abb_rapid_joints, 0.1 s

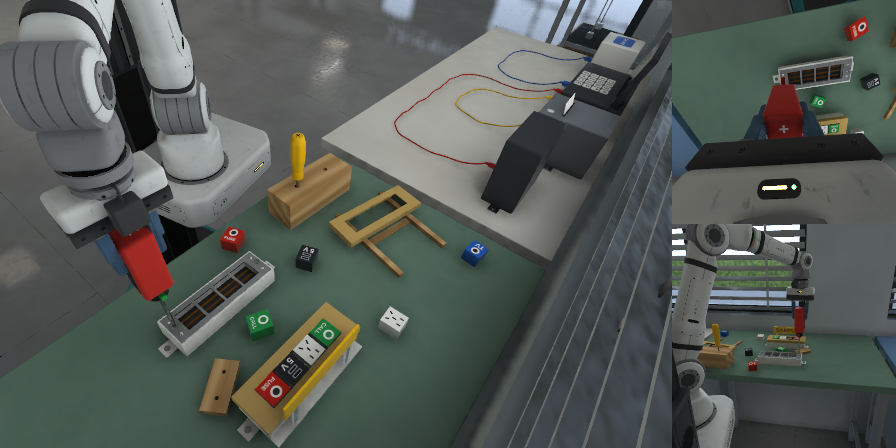R joints 54 14 93 0 74 -37, 353 -400 228, 0 1 -100, 30 95 1, 42. Torso joints 372. Camera 690 -591 631, -25 64 -72, 90 43 7
MoveAbsJ [54.0,13.9,93.0,0.5,73.5,-36.8], vmax, fine, tool0;
g_MoveTo 41.7;
Set_torso [372.2];

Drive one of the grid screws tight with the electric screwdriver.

MoveAbsJ [54.0,14.2,93.6,0.4,72.6,-36.8], vmax, fine, tool0;
g_MoveTo 31.8;
